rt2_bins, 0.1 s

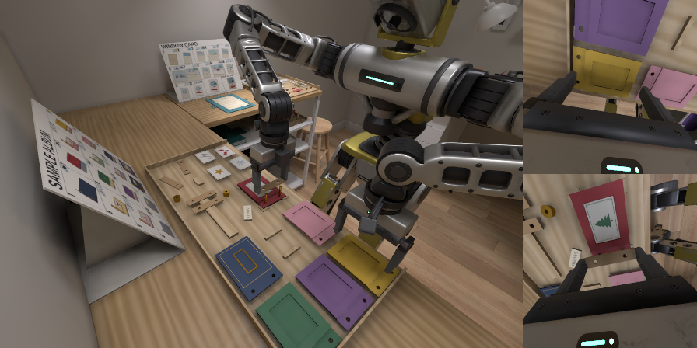R 395 -63 70, 0 0 -100, -100 -4 0, 84. L 365 204 63, 0 0 -100, 3 -100 0, 110. Base. Camera 726 324 472, -49 -64 -59, -80 60 2

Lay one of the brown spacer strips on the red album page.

0 128 132 126 128 128 128 67 128 128 124 128 128 128 0 128 128 128
